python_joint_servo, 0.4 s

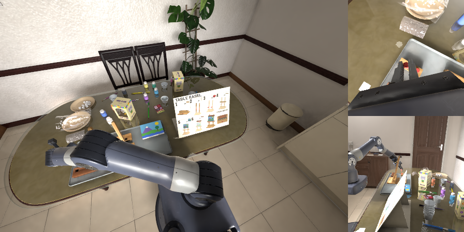R joints -64 71 45 -35 36 38, 451 629 91, 52 30 -80, 70 -69 20, 14. Torso joints 509. Base. Camera 14 133 769, 60 -19 -78, -29 -96 0
arm.servo_j([-1.116, 1.248, 0.788, -0.606, 0.630, 0.670])
arm.gripper.move(0.014)
torso.move(0.509)
base.move(0.000, 0.000, 0.000)

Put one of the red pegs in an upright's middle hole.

arm.servo_j([-1.116, 1.243, 0.795, -0.605, 0.631, 0.660])
arm.gripper.move(0.000)
